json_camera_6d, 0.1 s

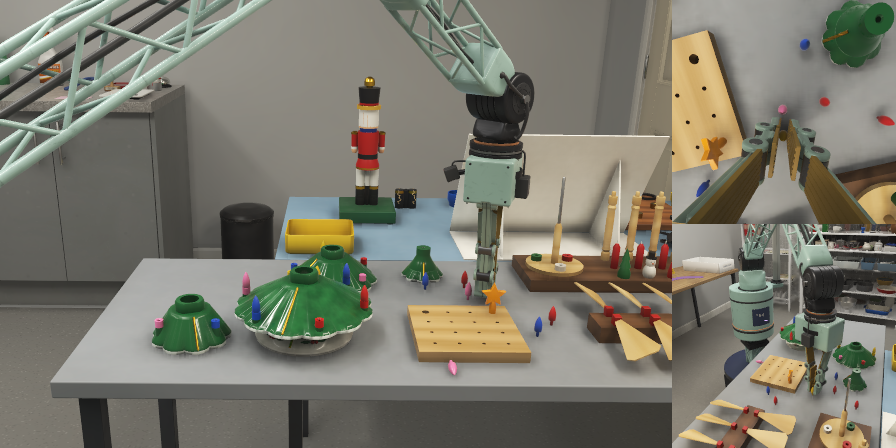R 273 108 1248, -1 95 30, 37 -27 89, 11. Base. Camera 513, 1 -95 -30
{"arm": {"position": [0.273, 0.108, 1.248], "rotation": [-0.928, -0.119, 0.354, 0.373, -0.273, 0.887], "gripper": 0.011}, "base": [0.000, 0.000, 0.000]}

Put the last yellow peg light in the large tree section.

{"arm": {"position": [0.271, 0.092, 1.243], "rotation": [-0.926, -0.120, 0.358, 0.377, -0.272, 0.885], "gripper": 0.000}, "base": [0.000, 0.000, 0.000]}
